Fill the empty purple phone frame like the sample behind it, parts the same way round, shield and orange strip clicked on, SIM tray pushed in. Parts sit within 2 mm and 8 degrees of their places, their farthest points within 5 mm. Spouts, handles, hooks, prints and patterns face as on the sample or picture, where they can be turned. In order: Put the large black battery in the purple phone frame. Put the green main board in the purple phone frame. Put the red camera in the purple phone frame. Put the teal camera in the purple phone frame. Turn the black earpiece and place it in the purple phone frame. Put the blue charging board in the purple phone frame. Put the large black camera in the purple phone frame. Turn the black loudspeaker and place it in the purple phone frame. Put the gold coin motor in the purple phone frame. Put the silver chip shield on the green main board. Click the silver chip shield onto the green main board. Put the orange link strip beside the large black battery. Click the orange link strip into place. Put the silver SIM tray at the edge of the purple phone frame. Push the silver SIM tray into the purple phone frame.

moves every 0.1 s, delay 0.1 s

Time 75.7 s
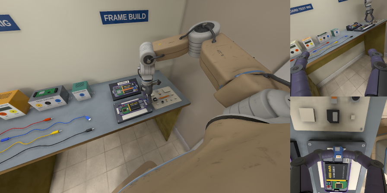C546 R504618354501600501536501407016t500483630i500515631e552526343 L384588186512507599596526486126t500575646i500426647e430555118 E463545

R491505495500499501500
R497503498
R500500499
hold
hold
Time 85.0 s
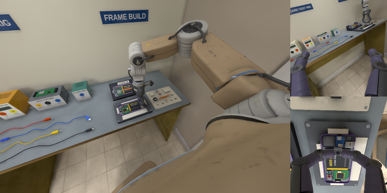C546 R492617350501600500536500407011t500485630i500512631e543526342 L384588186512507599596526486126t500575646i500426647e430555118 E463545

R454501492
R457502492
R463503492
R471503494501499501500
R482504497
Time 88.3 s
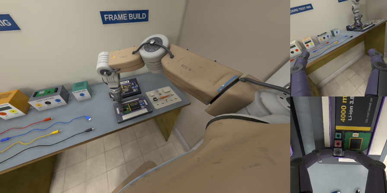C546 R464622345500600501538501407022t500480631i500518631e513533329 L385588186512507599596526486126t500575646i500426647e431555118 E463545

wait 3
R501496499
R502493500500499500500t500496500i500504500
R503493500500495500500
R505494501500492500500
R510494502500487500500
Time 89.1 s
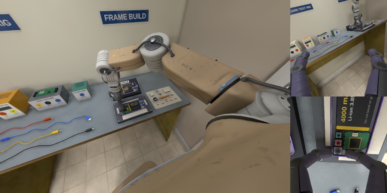C546 R465620345500600501541501409027t500478631i500521631e513532329 L385588186512507599596526486126t500575646i500426647e431555118 E463545

R516493504500483500500
R521494507500482500500
R526495508499482500500
R528495509499482500500
R528496509500482500500
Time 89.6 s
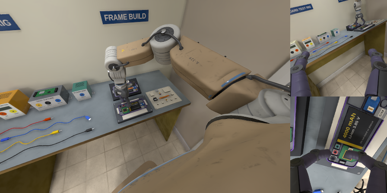C546 R473618348500600501566501425029t500477631i500522631e522527334 L385588186513507599596526486126t500575646i500426647e431555118 E463545

R529497509500482500500
R530498508500482500500e522490507
R529498509500482500500
R529498509500482500500e524497507
R529499509500482500500e523502507
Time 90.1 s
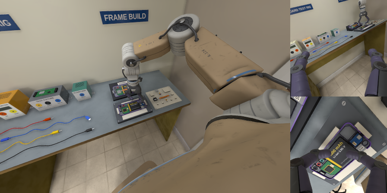C546 R488617353499600500588501452029t500477631i500522631e536522339 L384588186513507599596526486126t500575646i500426647e430555118 E463545

R529499509500482499500e523502506
R529499509500482499500e523502505
R530500509500481500500e526504505
R529501509500482500500e524502503
R528502509500482500500e522503502
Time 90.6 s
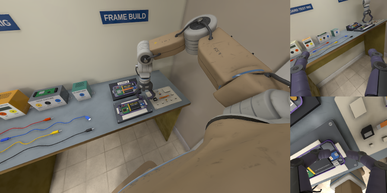C546 R504617358499600500599501486029t500477631i500522631e551523343 L384588186513507599596526486126t500575646i500426647e430555118 E463545

R527503509500482500500e521506502
R526504508500482500500e519504501
R523504507500481500500e516503500
R517504505500482500500e512509501
R511505503500486499500
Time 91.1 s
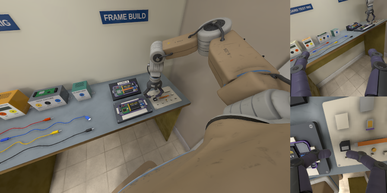C546 R518619363499600500598501521029t500477631i500522631e562525343 L384588185513507599596526486126t500575646i500426647e430554117 E463545

R506504502500490500500
R503502500500495500500
hold
hold
hold
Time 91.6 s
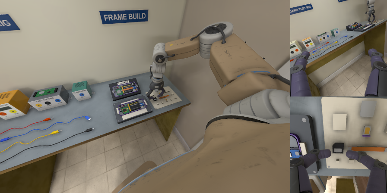C546 R521621364500600500593500536029t500477631i500522631e564527344 L384588186512507599596526486126t500575646i500426647e430555118 E463545

hold
hold
R500499500
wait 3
R501500500
R501502500500499500500
R501505500
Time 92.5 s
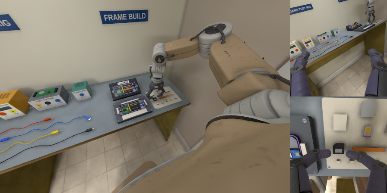C546 R520622364500600500593500536029t500477631i500522631e564527344 L384588186512507599596526486126t500575646i500426647e430555118 E463545

R501507500
R501506500
R501503499
hold
R501499500
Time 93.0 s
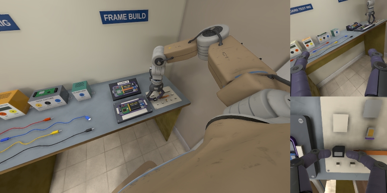C546 R520625364500600500593500537029t500477631i500522631e563529344 L384588186512507599596526486126t500575646i500426647e430555117 E463545

Rt500507500i500494500
hold
hold
Rt500500499
Rt500500498i500496498
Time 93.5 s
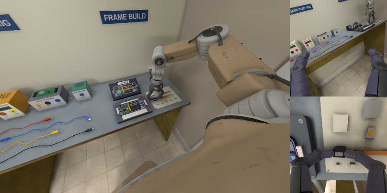C546 R520625364500600500593500537020t500482631i500519632e563529344 L384588186512507599596526486126t500575646i500426647e430555118 E463545

Rt500501498i500494497
hold
Rt500504498i500494497
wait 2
R501496499
R501494499
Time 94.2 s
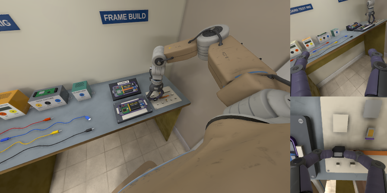C546 R520625364500600500593500537020t500481630i500517631e563529344 L384588186512507599596526486126t500575646i500426647e430555118 E463545

R501494500501504500500
R501495500500509500500
R500494499500513500500
R498492498500517500500
R496491498500518500500
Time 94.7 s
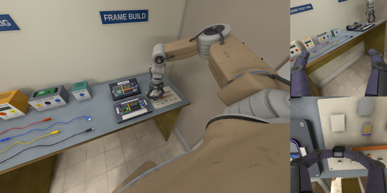C546 R520622364500600500597500525020t500481630i500517631e564528344 L384588186512507599596526486126t500575646i500426647e430555117 E463545

R492491497500518500500
R490492497500519500500
R489493496500518500500
R488494496500518500500
R488496497500518500500
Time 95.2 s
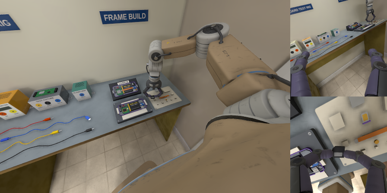C546 R515618363500600500600500490020t500481630i500517631e561527344 L384588186512507599596526486126t500575646i500426647e430555118 E463545

R488497496500519501500
R488497496500518501500
R488497496500518500500
R487498496500519500500e486497499
R487499496500518500500e485494498
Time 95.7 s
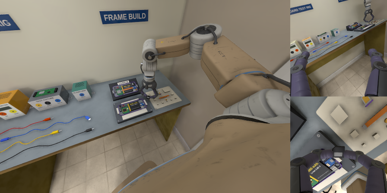C546 R508617361500600500590500456020t500481630i500517631e555528344 L384588186512507599596526486126t500575646i500426647e430555117 E463545

R487499496500518500500e485497498
R488500496500518501500e489502499
R489501497500518501500
R489502497500518500500
R489503497500519500500
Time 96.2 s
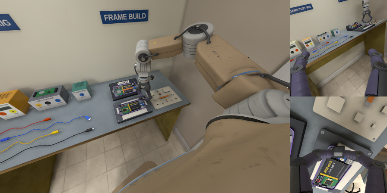C546 R500617359500600500569500428020t500481630i500517631e548528343 L384588186512507599596526486126t500575646i500426647e430555118 E463545

R492504497500519500500e489500498
R495504498500517501500e492499498
R498503498500514501500
R500502499500511500500
R501500500500506500500
